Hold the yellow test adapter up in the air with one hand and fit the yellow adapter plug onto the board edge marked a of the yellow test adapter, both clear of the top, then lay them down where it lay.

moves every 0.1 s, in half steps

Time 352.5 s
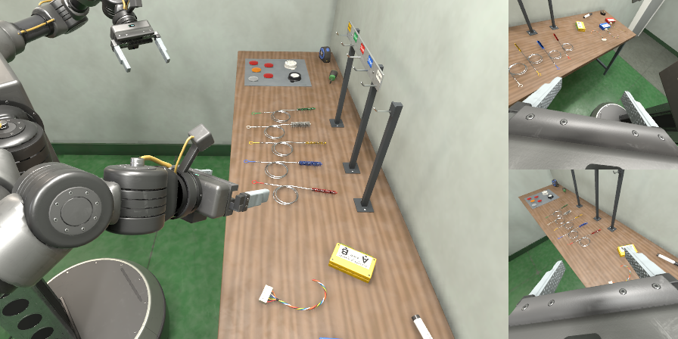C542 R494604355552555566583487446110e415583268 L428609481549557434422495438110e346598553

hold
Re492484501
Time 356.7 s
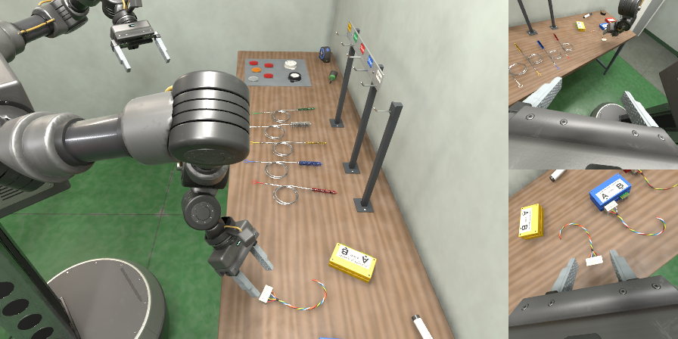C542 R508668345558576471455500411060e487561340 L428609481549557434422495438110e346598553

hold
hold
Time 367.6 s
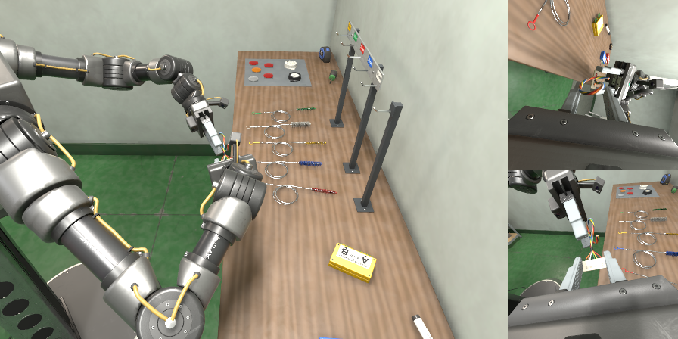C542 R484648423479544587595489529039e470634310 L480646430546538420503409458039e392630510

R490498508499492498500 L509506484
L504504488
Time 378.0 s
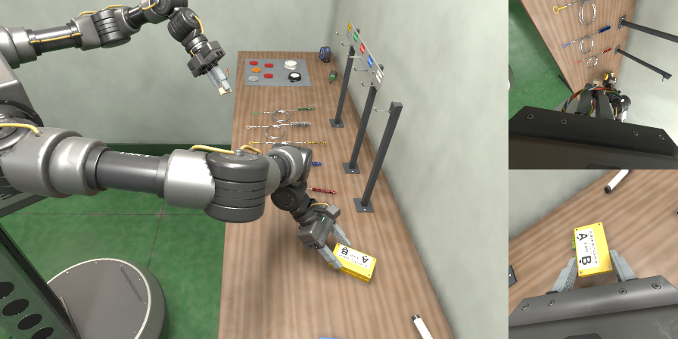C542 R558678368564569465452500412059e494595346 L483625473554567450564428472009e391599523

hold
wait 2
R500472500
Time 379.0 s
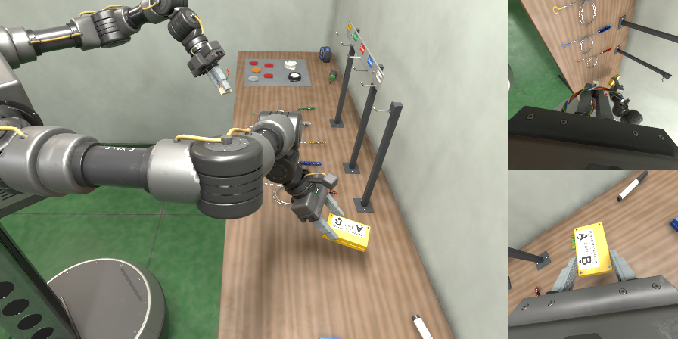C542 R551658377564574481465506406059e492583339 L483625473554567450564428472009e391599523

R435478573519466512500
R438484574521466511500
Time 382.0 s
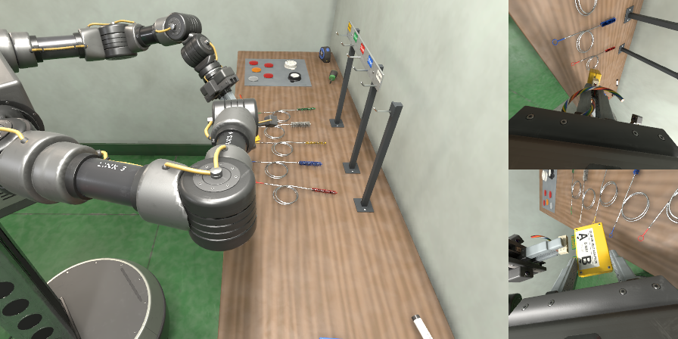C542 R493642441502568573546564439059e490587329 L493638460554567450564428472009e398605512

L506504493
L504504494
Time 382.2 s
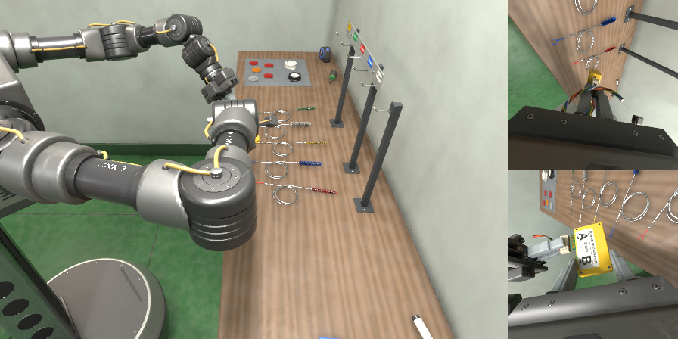C542 R494642441502568573546564439059e490587329 L494639459554567450564428472009e399605511

L503502497
L501502497
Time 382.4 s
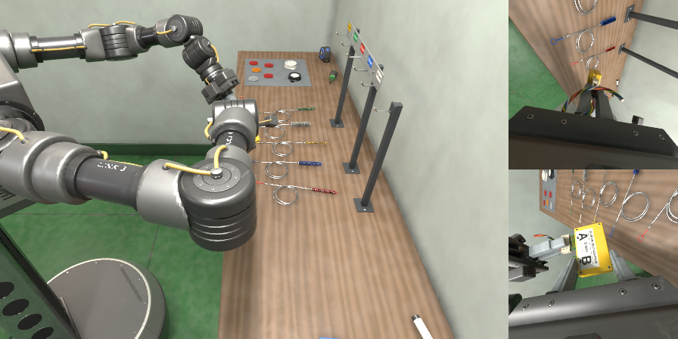C542 R494642441502568573546564439059e490587329 L494639459554567450564428472009e399605510

L501502497
R498498501 L503504497
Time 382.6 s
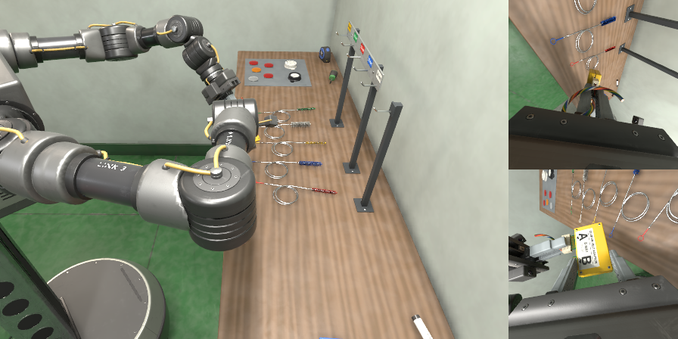C542 R493642441502568573546564439059e490587329 L494640458554567450564428472009e399605510

L502504495
R497496503504498500500 L502504495
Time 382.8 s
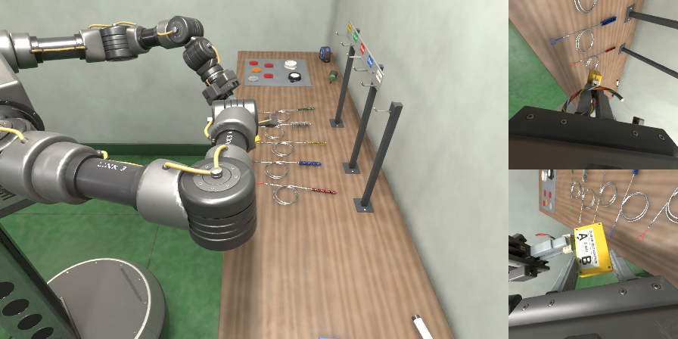C542 R494643441502569573546564439059e490587329 L494640458554568450564428472009e400605510

R496492506 L504504494
R494492507506496500500 L504506492
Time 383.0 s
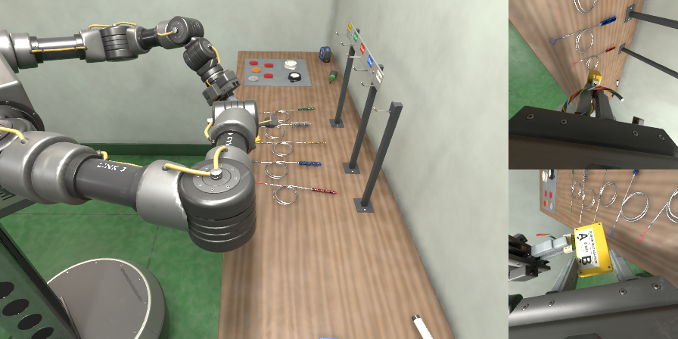C542 R494642441502568573546564439059e490587329 L495640458554567450564428472009e400605509

R493488509506494500500 L505508490
R489488510509492501500 L507512489
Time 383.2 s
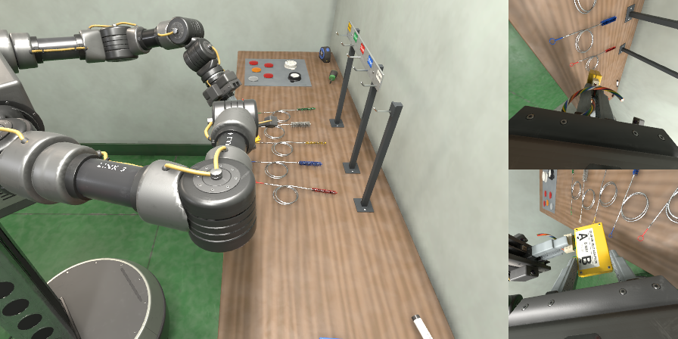C542 R494643441502568573546564439059e490587329 L495640458554567450564428472009e400606509

R490486512511492500500 L508512486
L506512487
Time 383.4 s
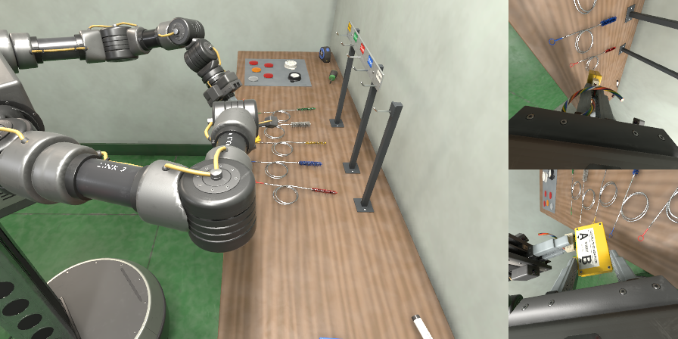C542 R494642441502568574546565439059e490587329 L495641458554568450564428472009e400606509

R488484513 L505512485
hold
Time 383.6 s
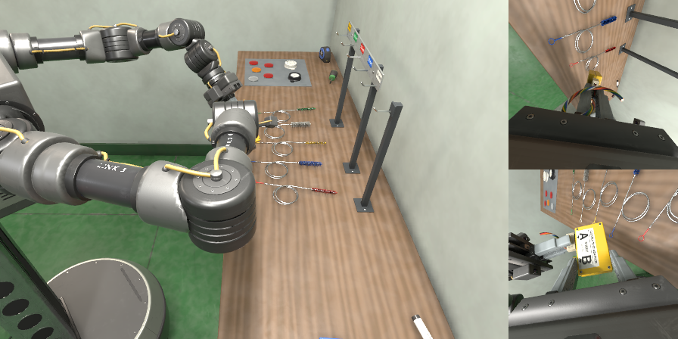C542 R494642441502568573546565439059e490587329 L495641457554567450564428472009e400606509

hold
R491488510508492499500 L501506491
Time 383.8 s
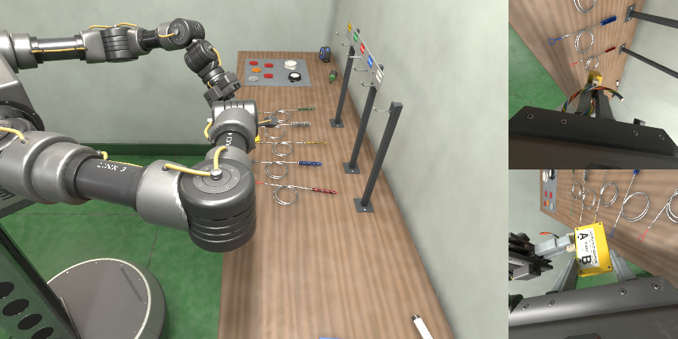C542 R493642441502568573546565439059e490587329 L495641457554567450564428472009e400606508

R494492507504494500500 L500504494
R497496503503498501500 L499500496
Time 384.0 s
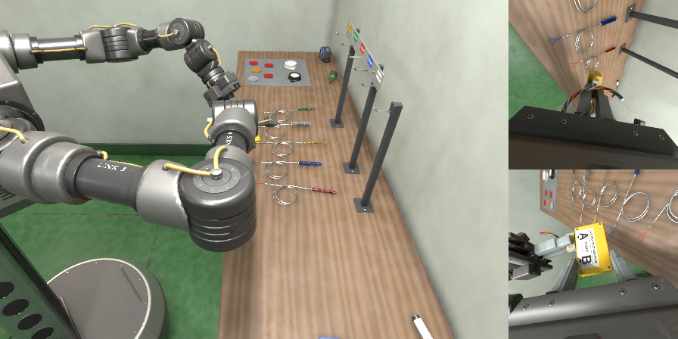C542 R493642441501568573546564439059e490587329 L495641457554567450564428472009e400606509

R500500500500500500500 L497498499
R501502497498502501500 L498498501
R503504497496502500500 L498496501
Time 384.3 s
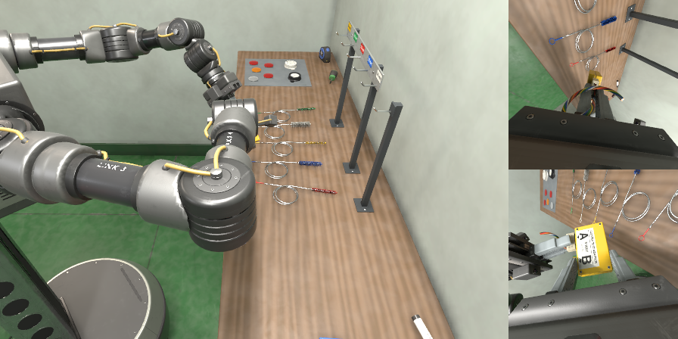C542 R493642441501568573546564439059e490587329 L495641457554567450564428472009e400606509

hold
L496496501
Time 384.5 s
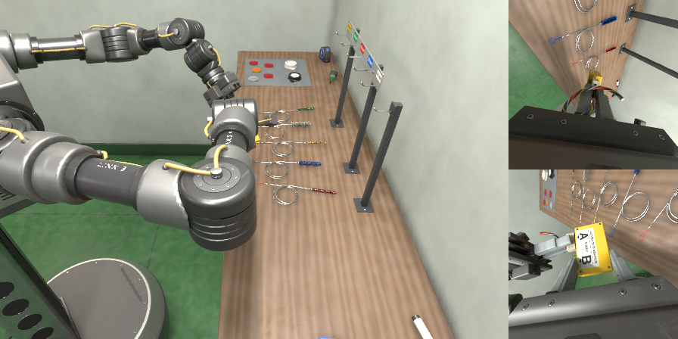C542 R493642441501568573547564439059e490587329 L495641457554568450564428472009e400606509

L496496501
R503504497
hold
L498496501
R502502499500502500500 L498498501
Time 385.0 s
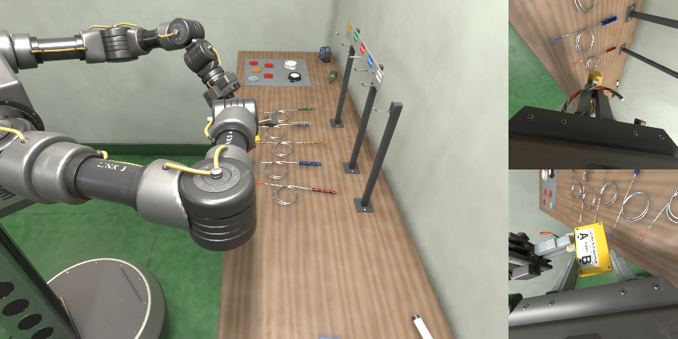C542 R493642441501568573547564439059e490587329 L495641457554567450564428472009e400606509

R500500500 L497498499500500500525
R500500500
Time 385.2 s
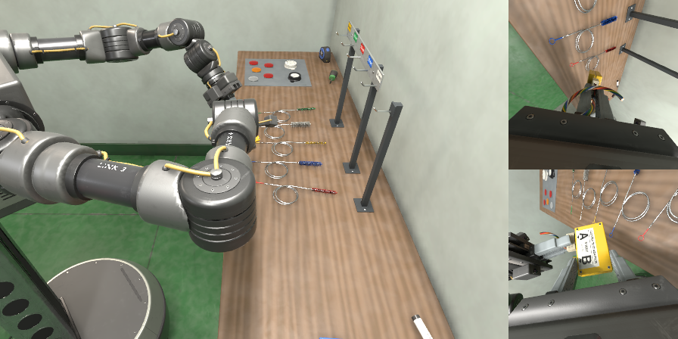C542 R493642441501568573547564439059e490587329 L495641457554568450564428472012e400606509

hold
hold
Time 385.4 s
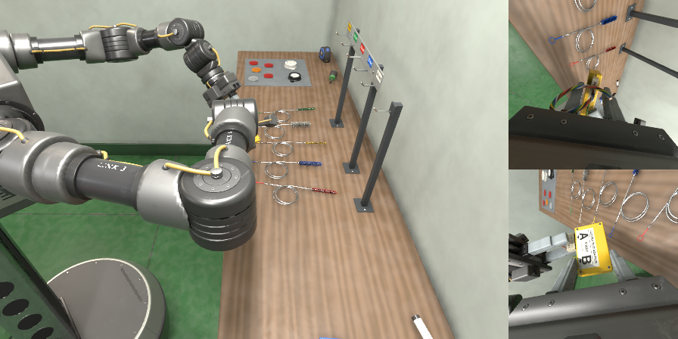C542 R493642441502569573546564439059e490587329 L495641457554567450564428472034e400606509

L501500502
hold
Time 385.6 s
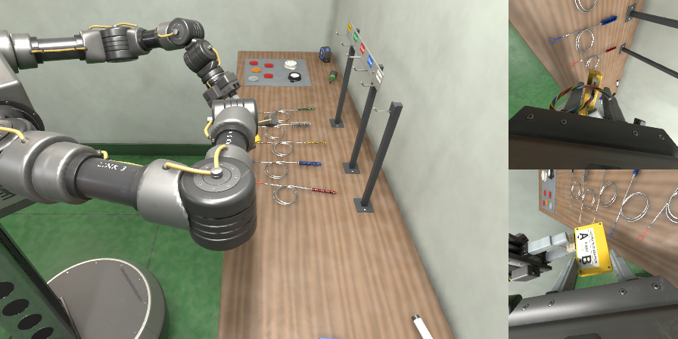C542 R493643441502569573546564439059e490587329 L495641457554568450564428472034e400606509

L492488507
L474468522
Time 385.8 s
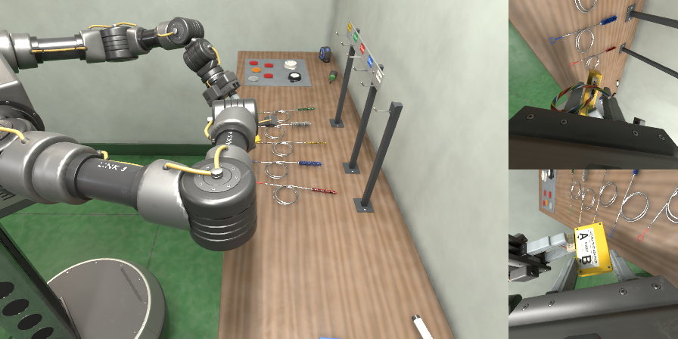C542 R494643441502569573546564439059e490587329 L494640458554568450564428472034e400606509

L457448539
L446436550
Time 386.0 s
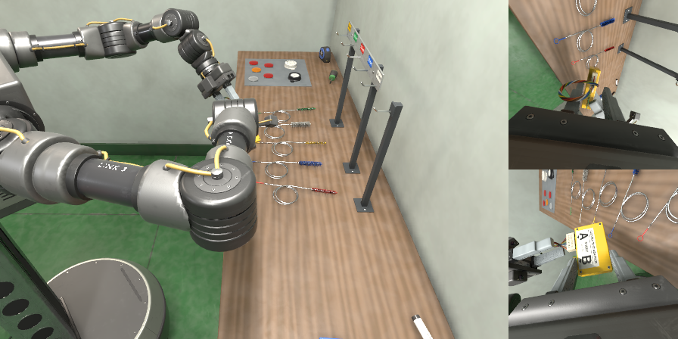C542 R494642441502569573546564439059e490587329 L490634462554567450564428472034e397604514

R507502491497504499500e498494494 L446434550500500500540
R526508473492514496500e495488487 L454442543500500500540
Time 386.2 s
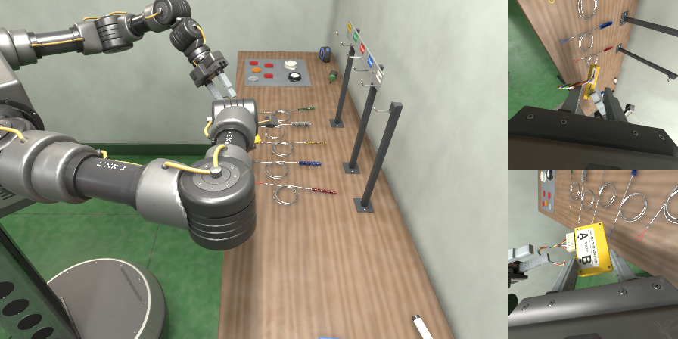C542 R494643440503569572545563437059e490587329 L484628467555567450564428473046e394602519

R545512455488522492500 L467460527500502500540
R557516441483528489500 L483482513498502501540
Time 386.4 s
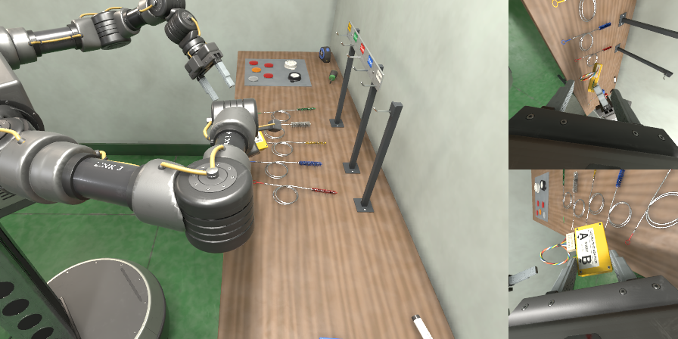C542 R499644435511572568542559431059e489586327 L481624470555567450563428472075e391600523

R562518437481532488500 L496496501498500501540
R565520433481534488500 L500502500500500500527
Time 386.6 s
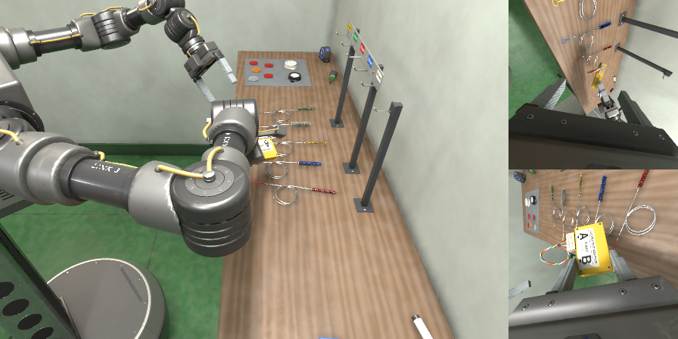C542 R506646429521576561536552422059e488585325 L481624470555567450564428473104e391600523

R565520433481532488500
R566518431481532488500
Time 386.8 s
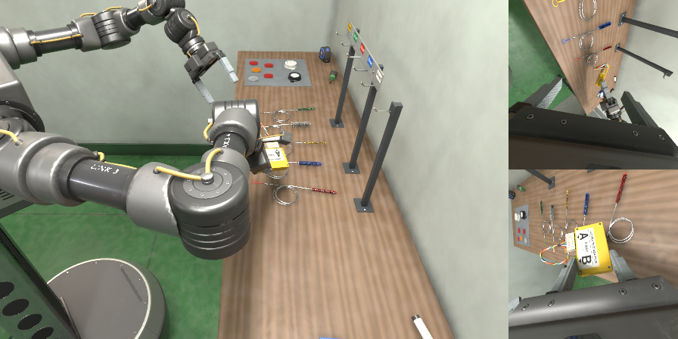C542 R512648422531579553529546416059e488585324 L481624470555567450563428472109e391600523

R564518431481534488500e500486504
R564518431481534488500
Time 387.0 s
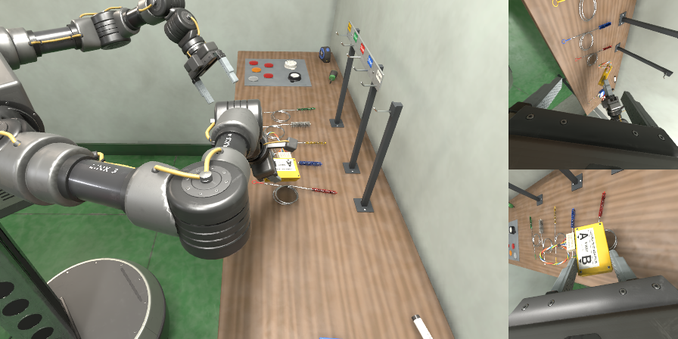C542 R518650415539581544520539410059e487584324 L481624470555567450563428472109e391600523

R562518432481534488500
R564518431479534489500
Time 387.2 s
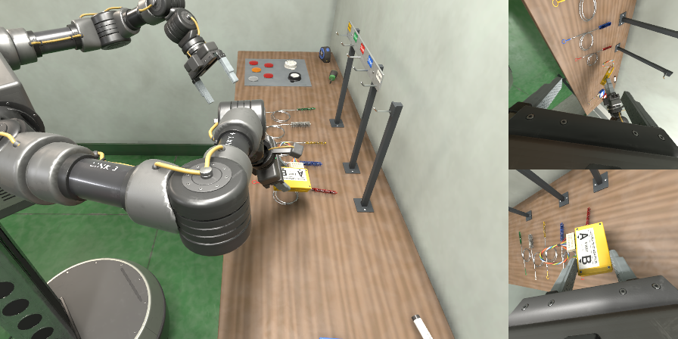C542 R524652408547582534511533406059e488583325 L481624470555567450563428472109e391600523

R562516430479534489500 L500498500
R563516430481532488500
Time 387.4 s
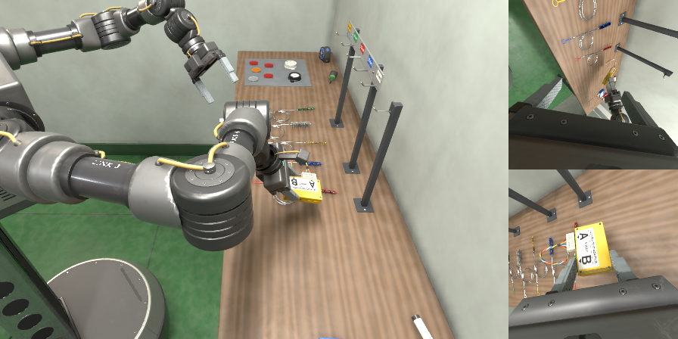C542 R531654401553582522501526403059e488583326 L481624470555567450563428472109e391600523

R562516430480532486500
R562516430480534486500e511498530 L498500501
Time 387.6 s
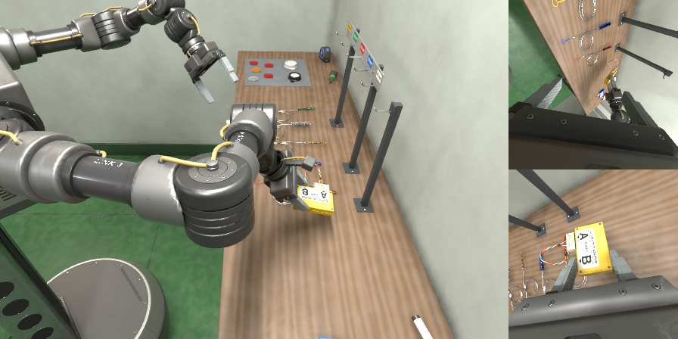C542 R537655394558580511492519402059e489583328 L481624470554567450563428472109e391600523

R559516429479534489500e510492533
R559516429481534488500
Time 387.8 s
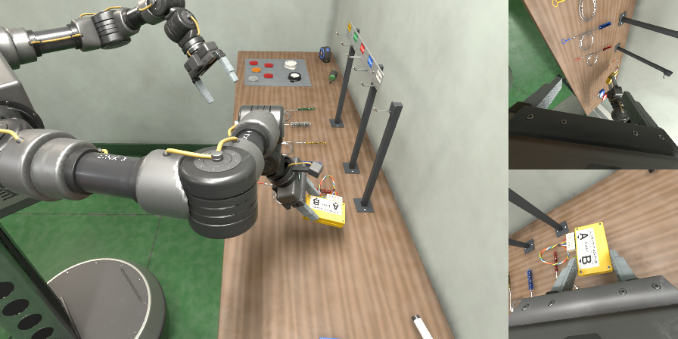C542 R543657387562579499481513403059e490583331 L481624470555567450563428472109e391600523

R559514429481534488500
R559514429480534486500
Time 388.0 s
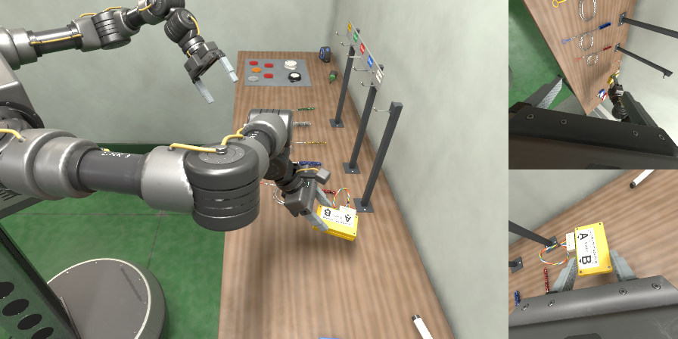C542 R549659380564576487470508405059e491583334 L481624470555567450563428472109e391600523

R556522432481532488500
R553536436481530488500
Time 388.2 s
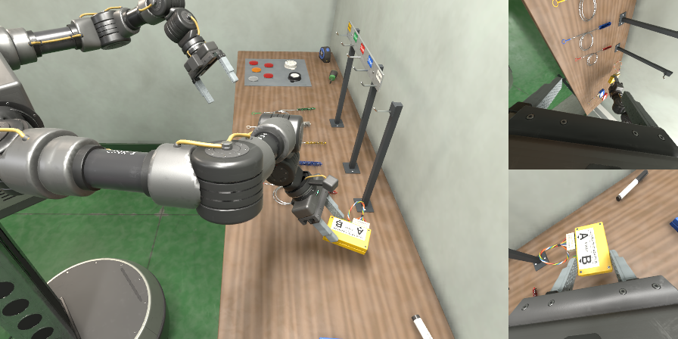C542 R554661373565572475460503408059e492585338 L481624470555567450563428472109e391600523

R539552451484522491500
R522568473492514495500
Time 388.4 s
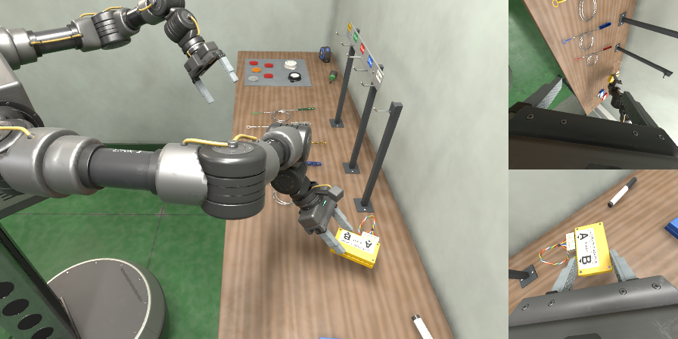C542 R558667369564569466454500411059e493588342 L481624470555567450563428472109e391600523

R507570489
R501560497e506528515
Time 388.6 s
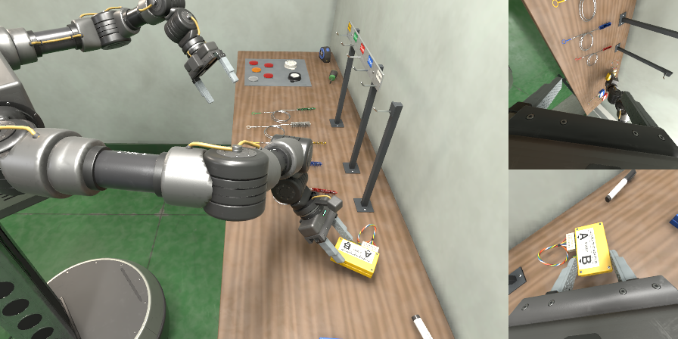C542 R558674368564568465452500412059e494592345 L481624470554567450563428472109e391600523

R500542500e504516511
R499526503
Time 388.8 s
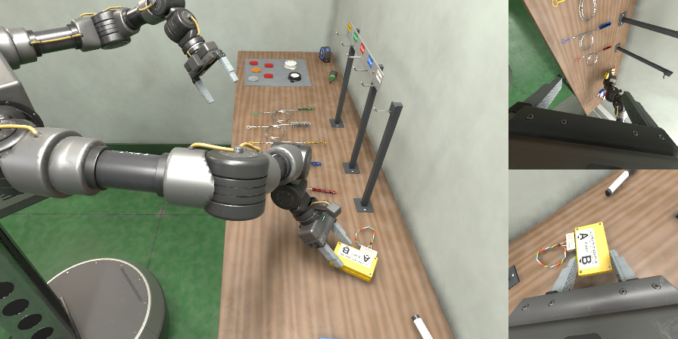C542 R559678368564568465453500412059e494594346 L481624470554567450563428472109e391600523

R498514501
hold
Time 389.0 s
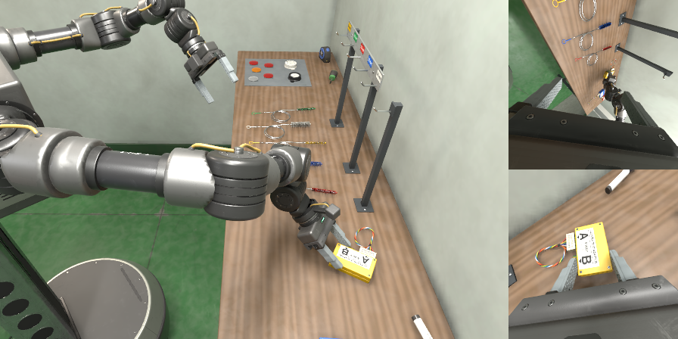C542 R558678368564568466453500412059e494594346 L481624470555567450563428472109e391600523

hold
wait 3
L502500499
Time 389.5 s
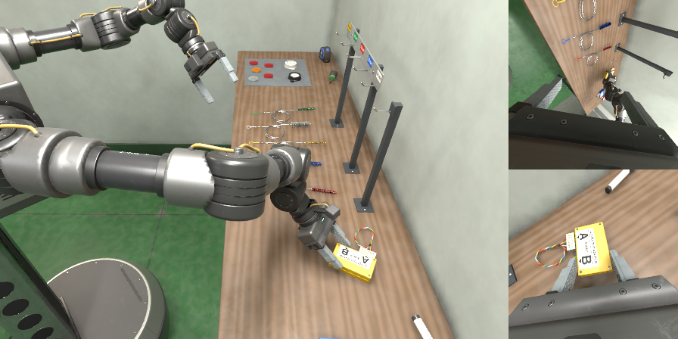C542 R558678368564568466453500412059e494595346 L481624470555567450563428472109e391600523

hold
hold
L500500500
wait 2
R500500500498500501521
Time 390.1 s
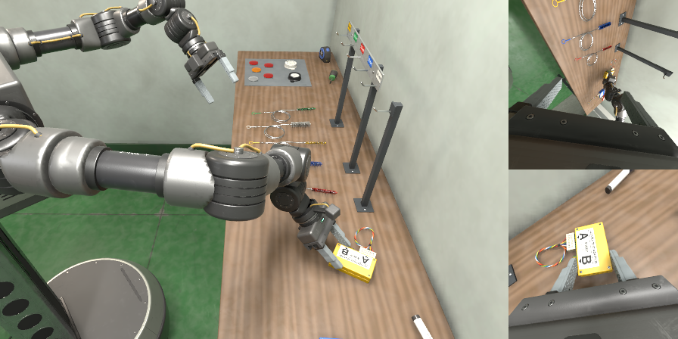C542 R558678368564568466453500412059e494595346 L482624470555567450563428472109e391600523

hold
hold
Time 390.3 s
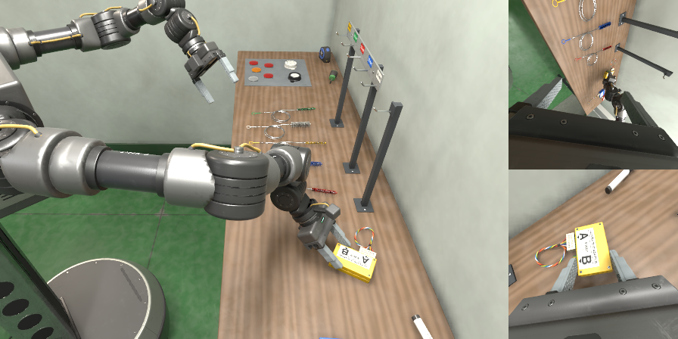C542 R558678368564568465453499412059e494595347 L482624470555567450563428472109e391600523

hold
hold
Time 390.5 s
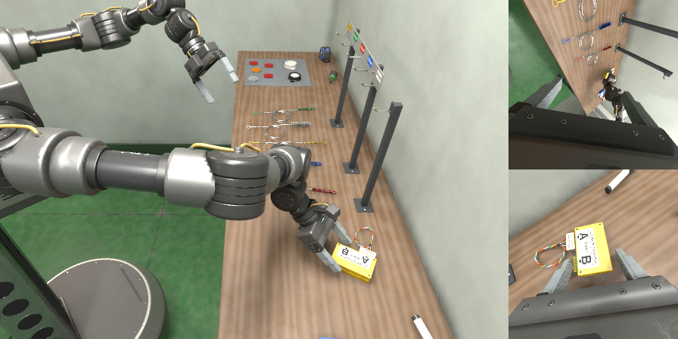C542 R558679368564568465453499412080e494595347 L482624470554567450563428472109e391600523

hold
R496490501
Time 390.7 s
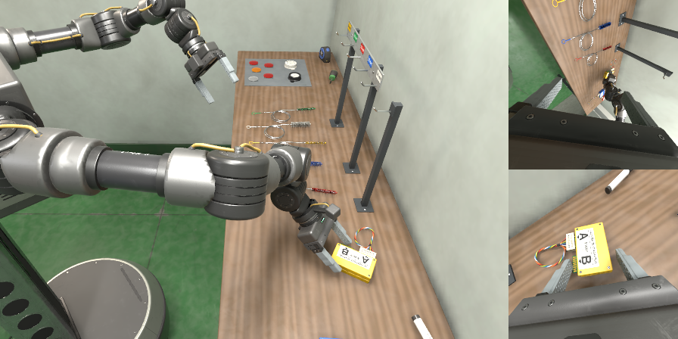C542 R558679368564568465453499412080e494595347 L482624470554567450563428472109e391600523

R491472505
R483452506
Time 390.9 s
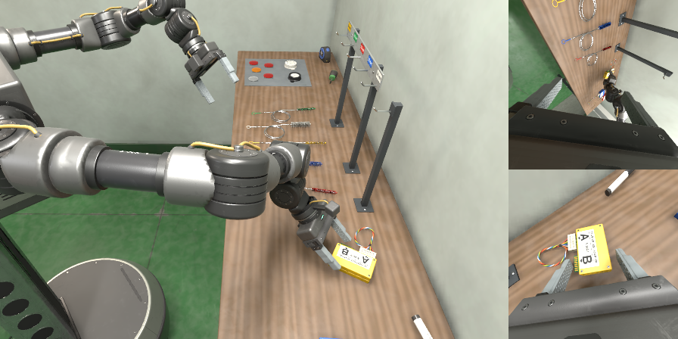C542 R557675369564568465453499412080e494593346 L482624470554567450563428472109e391600523

R471438509
R456430508500500500530e498454494
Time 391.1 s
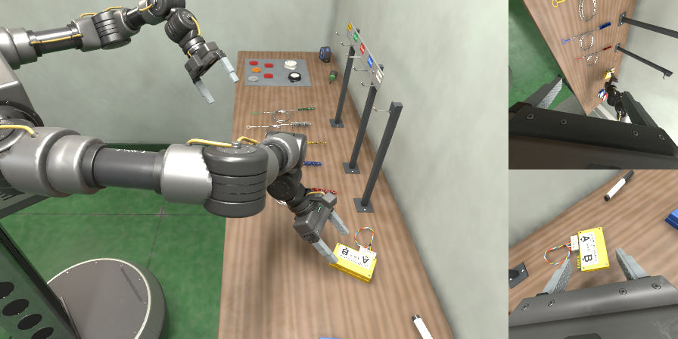C542 R554669369564568465453499412080e494591345 L482624470554567450563428472109e391600523

R441428509e495432504
R439434508e493416515
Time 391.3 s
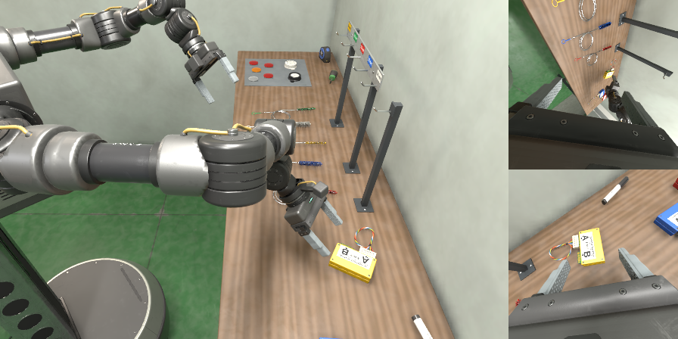C542 R548662371565568466453500411097e494584345 L482624470554567450563428472109e391600523

R446444505e491416527
R462462501e491436522
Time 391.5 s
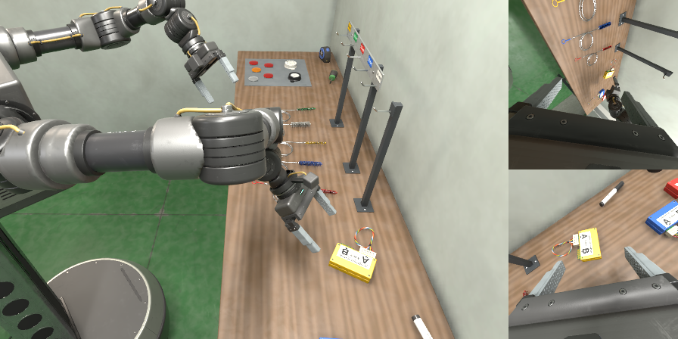C542 R543657371565568466453500412110e493576347 L482624470554567450563428472109e391600523

R480482499
R495496498
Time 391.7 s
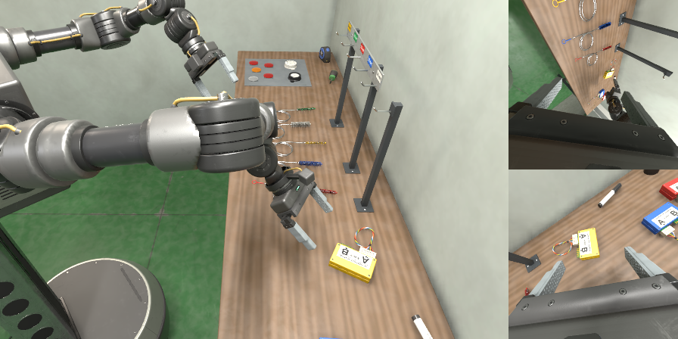C542 R542655371564568466453500412110e492572348 L481624470555567450563428472109e391600523

hold
hold
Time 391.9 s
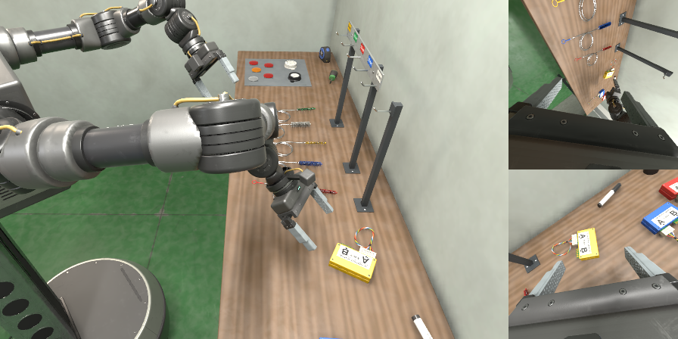C542 R542656371564569465453499412110e492572348 L482624470554567450563428472109e391600523

hold
hold
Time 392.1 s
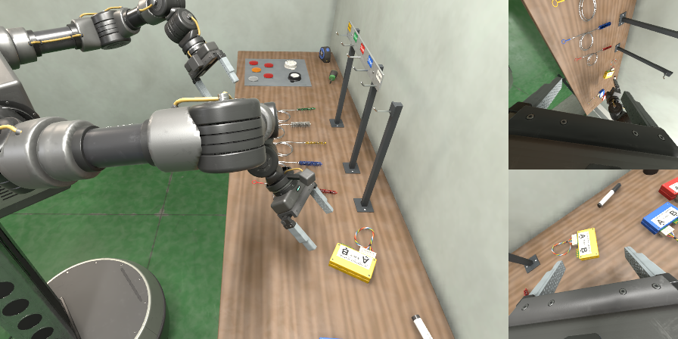C542 R542655371564568465453499412110e492572348 L482624470554567450563428472109e391600523

hold
hold
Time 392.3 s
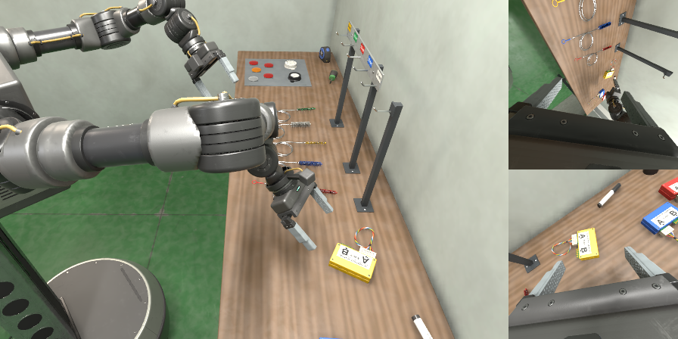C542 R542656371564568465453499412110e492572348 L482624470554567450563428472109e391600523

hold
hold
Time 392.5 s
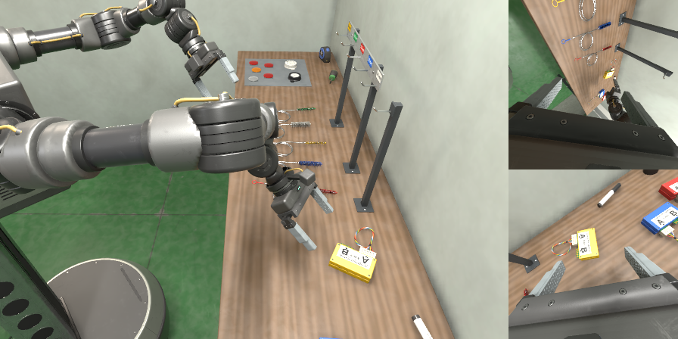C542 R542656371564568465453499412110e492572348 L482624470554567450563428472109e391600523

hold
hold
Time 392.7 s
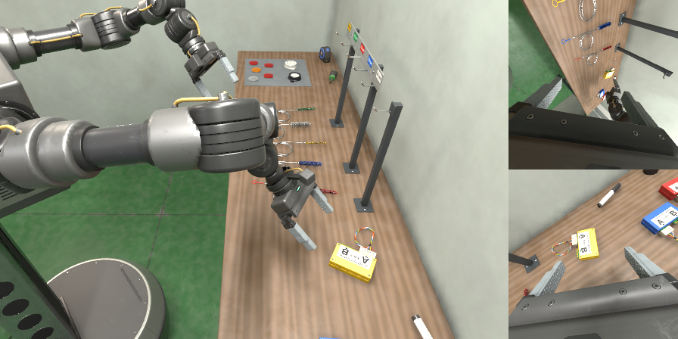C542 R542656371564568465453499412110e492572348 L482624470554567450563428472109e391600523

done
